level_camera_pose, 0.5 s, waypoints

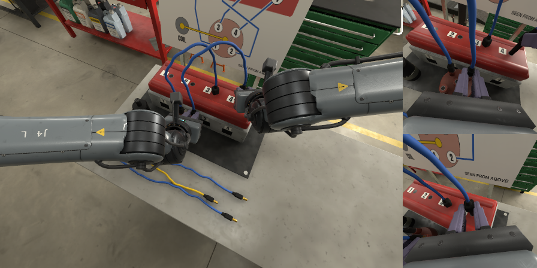R 130 431 353, -5 62 78, 100 0 6, 22. L -28 476 295, 22 61 76, 96 0 -28, 14. Base. Head -10 64. Camera 636, 0 90 44, 100 0 0
R532608338495562578600500506022 L493619324522561576596500472014 B500500500 E500500

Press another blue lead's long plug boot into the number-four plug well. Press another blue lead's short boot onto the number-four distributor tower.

R532609338495562578600500506000 L493621324522561576596500472000 E499500
